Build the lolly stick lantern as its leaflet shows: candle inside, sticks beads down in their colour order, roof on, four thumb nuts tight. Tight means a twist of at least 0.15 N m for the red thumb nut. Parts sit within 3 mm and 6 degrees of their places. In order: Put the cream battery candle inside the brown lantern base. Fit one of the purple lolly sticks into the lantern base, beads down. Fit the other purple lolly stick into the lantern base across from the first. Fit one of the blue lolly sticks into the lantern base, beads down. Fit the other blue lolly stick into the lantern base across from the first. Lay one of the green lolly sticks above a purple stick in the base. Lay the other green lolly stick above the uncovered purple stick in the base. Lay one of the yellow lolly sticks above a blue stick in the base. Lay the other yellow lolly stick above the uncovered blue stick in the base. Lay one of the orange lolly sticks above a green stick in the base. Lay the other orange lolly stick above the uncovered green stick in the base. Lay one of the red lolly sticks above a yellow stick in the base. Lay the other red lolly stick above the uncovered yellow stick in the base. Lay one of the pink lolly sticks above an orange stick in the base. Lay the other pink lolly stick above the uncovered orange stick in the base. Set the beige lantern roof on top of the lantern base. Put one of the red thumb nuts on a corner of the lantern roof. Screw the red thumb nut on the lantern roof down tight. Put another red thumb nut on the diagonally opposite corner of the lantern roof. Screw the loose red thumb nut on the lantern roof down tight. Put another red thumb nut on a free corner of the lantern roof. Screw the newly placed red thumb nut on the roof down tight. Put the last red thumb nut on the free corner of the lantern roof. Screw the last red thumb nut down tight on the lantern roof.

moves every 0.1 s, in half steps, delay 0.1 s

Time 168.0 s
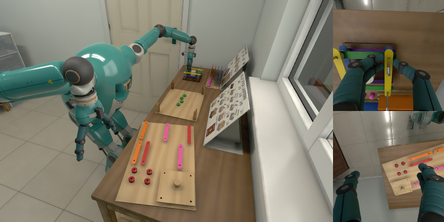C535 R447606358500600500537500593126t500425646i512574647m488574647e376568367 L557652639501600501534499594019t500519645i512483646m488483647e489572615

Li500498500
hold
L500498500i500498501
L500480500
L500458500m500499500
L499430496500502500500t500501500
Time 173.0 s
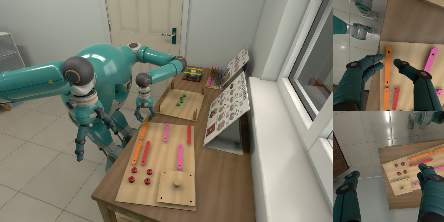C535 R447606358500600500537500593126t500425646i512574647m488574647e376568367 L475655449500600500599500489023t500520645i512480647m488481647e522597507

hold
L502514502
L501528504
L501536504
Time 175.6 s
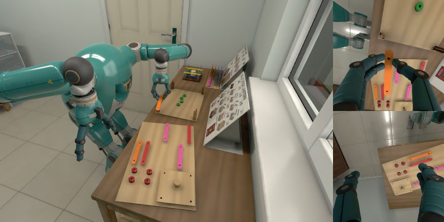C535 R447606358500600500537500593126t500425646i512574647m488574647e376568367 L498632474500600500599500486013t500516645i512486647m488485647e532585539

L565500586502504500500e489494610
L565500586502504500500e481496608
L563500587
L558500589500502500500
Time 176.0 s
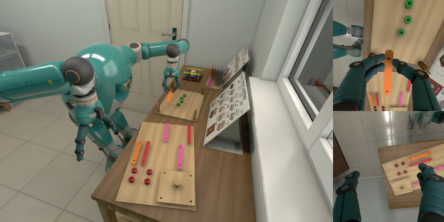C535 R447606358500600500537500593126t500425646i512574647m488574647e376568367 L513631493500600500599500483013t500516645i512486647m488485647e530584565

L556500590500504500500
L553500594
L549500595502502498500
L547500595502504498500
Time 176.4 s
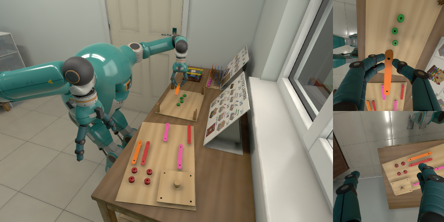C535 R447606358500600500537500593126t500425646i512574647m488574647e376568367 L525631513499600499598500481013t500516645i512486647m488485647e520583587

L544500598
L542500600500504500500
L538498601
L536498601500504498500
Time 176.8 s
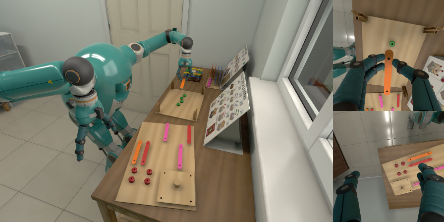C535 R447606358500600500537500593126t500425646i512574647m488574647e376568367 L535631535500600500598500479013t500516645i512486647m488485647e506577604

L531500602
L529500603500504500500
L527500603
L523500604e450478519
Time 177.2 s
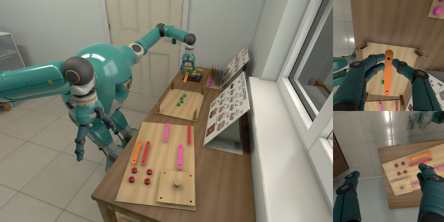C535 R447606358500600500537500593126t500425646i512574647m488574647e376568367 L542631557500600500597500476013t500516645i512486647m488485647e491569612

L520500606502504498500
L518500605
L512502606502504500500
L510502608500504500500
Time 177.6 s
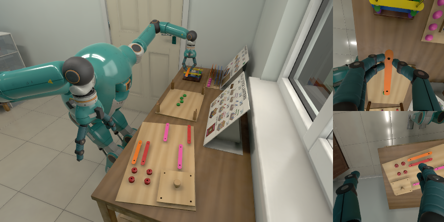C535 R447606358500600500537500593126t500425646i512574647m488574647e376568367 L547631581500600500597500474013t500516645i512486647m488485647e481564616

L508504607
L506504607502502498500
L502506606502504498500
L500508606e493506505
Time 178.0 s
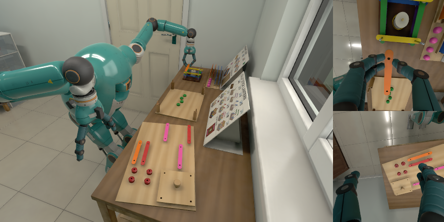C535 R447606358500600500537500593126t500425646i512574647m488574647e376568367 L549632602500600499596500472013t500516645i512486647m488485647e476562617

L500508608500504500500
L499508602
L499508579
L500506553502502498500
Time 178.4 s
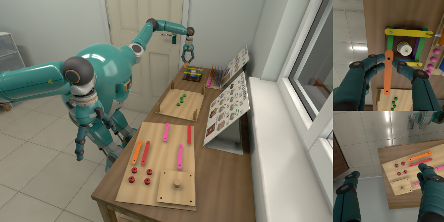C535 R447606358500600500537500593126t500425646i512574647m488574647e376568367 L548633628500600499595500469013t500516645i512486647m488485647e476563617

L501502529t500492497m500507497
hold
hold
hold
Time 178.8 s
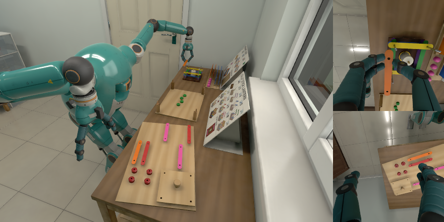C535 R447606358500600500537500593126t500425646i512574647m488574647e376568367 L548634636500600500595500469013t500516645i512486647m488486646e477564617

hold
L509500504
L519500508
L523500508
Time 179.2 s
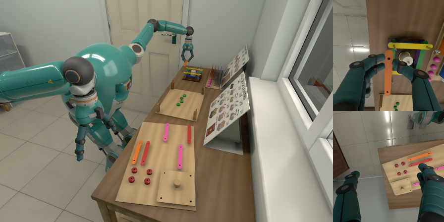C535 R447606358500600500537500593126t500425646i512574647m488574647e376568367 L549634636500600500595500469013t500516645i512486646m488486646e477564617

L521500508500500502500
L513502507
L506504501
L502508500
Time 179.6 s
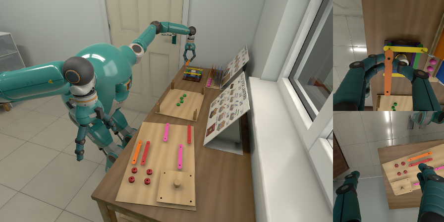C535 R447606358500600500537500593126t500425646i512574647m488574647e376568367 L553634637500600500595500469013t500516645i512486646m488486646e482567616

L500512500
L500512500
L500512500
L500508500
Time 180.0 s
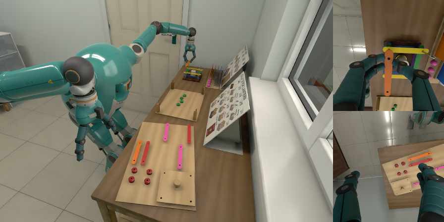C535 R447606358500600500537500593126t500425646i512574647m488574647e376568367 L554636637500600500595500469013t500516645i512486646m488486646e483567616

L500504500
hold
hold
hold
L500500500500502500500
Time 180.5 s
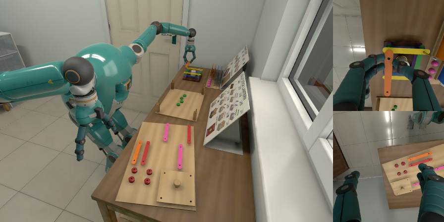C535 R447606358500600500537500593126t500425646i512574647m488574647e376568367 L554637637500600500595500469013t500516645i512486646m488486646e483567616

hold
L500502500
L500506500
L500506500
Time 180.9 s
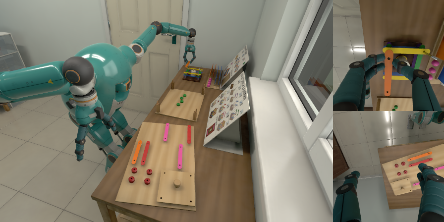C535 R447606358500600500537500593126t500425646i512574647m488574647e376568367 L554638637500600500595500468013t500516645i512486646m488486646e483567616

L500504500
hold
L500502500
hold
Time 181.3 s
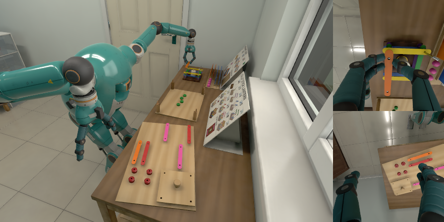C535 R447606358500600500537500593126t500425646i512574647m488574647e376568367 L554639637500600500595500468013t500516645i512486646m488486646e483568616

hold
L500510500
L500524500
L500540500
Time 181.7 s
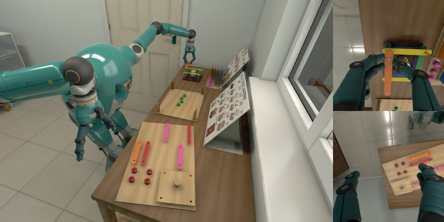C535 R447606358500600500537500593126t500425646i512574647m488574647e376568367 L554640637500600500595500468013t500516645i512486646m488486646e483568616

L500548500t500494498i500505499m500505499
L500534500t500498499i500502499m500502499
L500516500t500501500i500499500m500499500
Lt500502500i500498500m500498500
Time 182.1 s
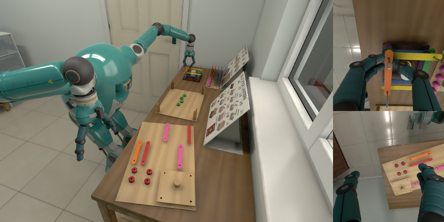C535 R447606358500600500537500593126t500425646i512574647m488574647e376568367 L554648638499600500595501468014t500517646i512485647m488485646e485569616

L500502498t500503500i500497500m500497500
Li500497500m500497500
Li500497500
hold
Lm500499500
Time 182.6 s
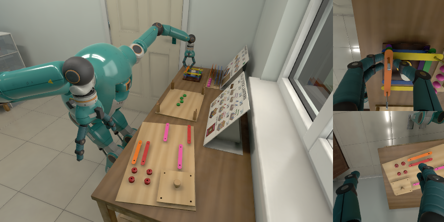C535 R447606358500600500537500593126t500425646i512574647m488574647e376568367 L554649637500600500595500468021t500520646i512481647m488482646e485569616

L500496502
L500480502
L498458498
L498440489
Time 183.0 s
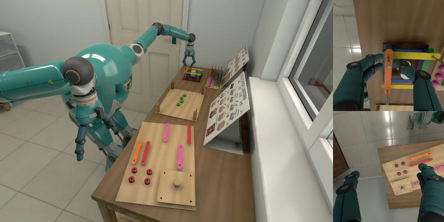C535 R447606358500600500537500593126t500425646i512574647m488574647e376568367 L554647638500600500595500468022t500520646i512481647m488481646e485569616

L497434475
L492454444e472486507
L486482412500498500500
L485496397
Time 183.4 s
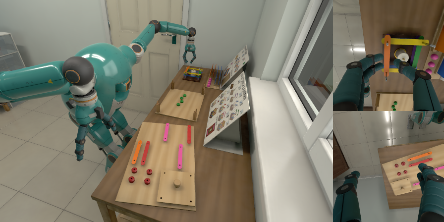C535 R447606358500600500537500593126t500425646i512574647m488574647e376568367 L552635628500600500595500468022t500520646i512481647m488481646e480565617

L483500395498496502500
L484500393
L484500393500498500500
L482500393500498500500
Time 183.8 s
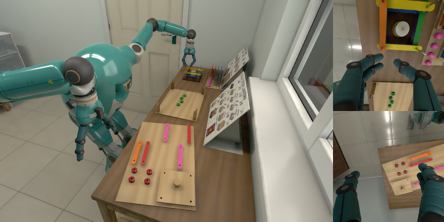C535 R447606358500600500537500593126t500425646i512574647m488574647e376568367 L549634605500600500595500470022t500520646i512481647m488481646e476562617

L482500393498496502500e512510500
L480500392
L478500394498498500500
L475502395500496500500
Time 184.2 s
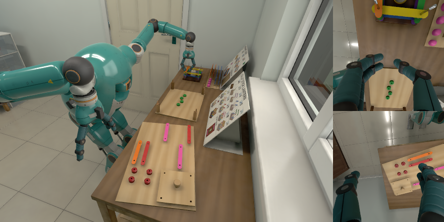C535 R447606358500600500537500593126t500425646i512574647m488574647e376568367 L545634584500600500596500472022t500520646i512481647m488481646e479564616

L473500395
L471500397498498502500
L471500397498496502500
L471500397
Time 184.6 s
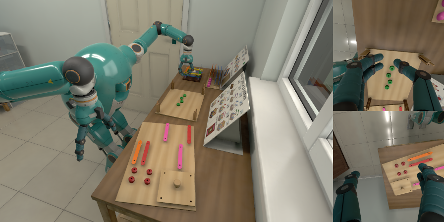C535 R447606358500600500537500593126t500425646i512574647m488574647e376568367 L538634558500600500597500474022t500520646i512481647m488481646e487567614

L469500396500498500500
L469500396500496500500
L469502396e578534444
L469500396500498502500
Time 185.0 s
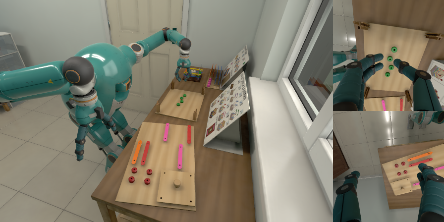C535 R447606358500600500537500593126t500425646i512574647m488574647e376568367 L532634535500600500597500477022t500520646i512481647m488481646e503576606

L467500396500496502500
L463502397
L462500401498498500500
L460500401498496500500
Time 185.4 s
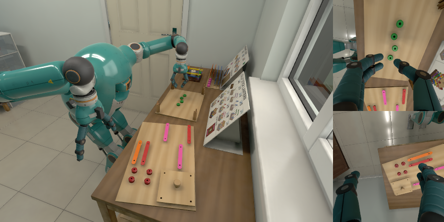C535 R447606358500600500537500593126t500425646i512574647m488574647e376568367 L524634512500600500598500478022t500520646i512481647m488481646e520583589

L458500400
L458500400500498500500e538508389
L458500400500498500500e528504387
L458500400500496500500e518502385
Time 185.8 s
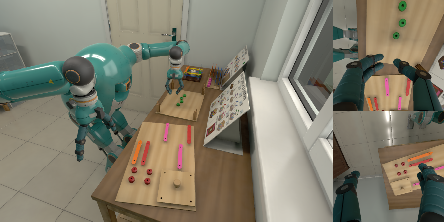C535 R447606358500600500537500593126t500425646i512574647m488574647e376568367 L516634493500600500598500480022t500520646i512481647m488481646e530587565

L458500400
L456506402498498500500
L455510404498496500500
L453516403
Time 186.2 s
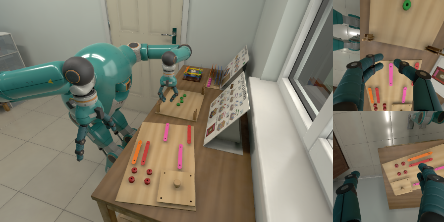C535 R447606358500600500537500593126t500425646i512574647m488574647e376568367 L505635468500600501599500483022t500520646i512481647m488481646e532587540

L451522405498498502500
L451524407498498502500
L450526409498498500500
L448528409500496500500
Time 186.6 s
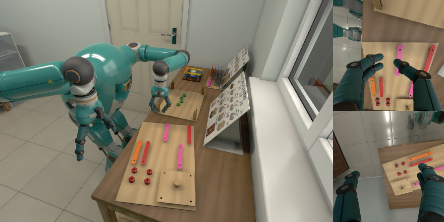C535 R447606358500600500537500593126t500425646i512574647m488574647e376568367 L494640447500600500599501485022t500520646i512481647m488481646e527590517

L448528411
L446528410498498500500
L446526410
L448530413498498500500
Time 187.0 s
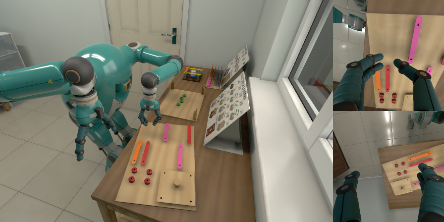C535 R447606358500600500537500593126t500425646i512574647m488574647e376568367 L484646430500600501599501487022t500520646i512481647m488481646e516592497

L451534417498496500500
L459532435
L473524458
L488512479
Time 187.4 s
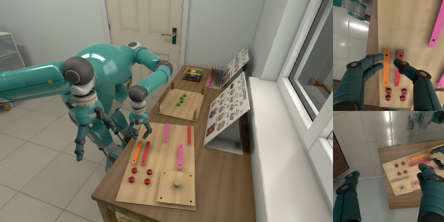C535 R447606358500600500537500593126t500425646i512574647m488574647e376568367 L472653411500600501599500489022t500520646i512481647m488481646e501595481

hold
hold
hold
hold
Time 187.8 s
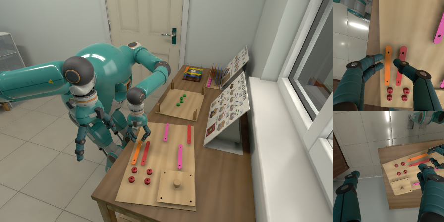C535 R447606358500600500537500593126t500425646i512574647m488574647e376568367 L472654410500600500599500489022t500520646i512481647m488481646e498595480

L500514500
L500528500
L500538500
L500540500t500495500i500505500m500504500
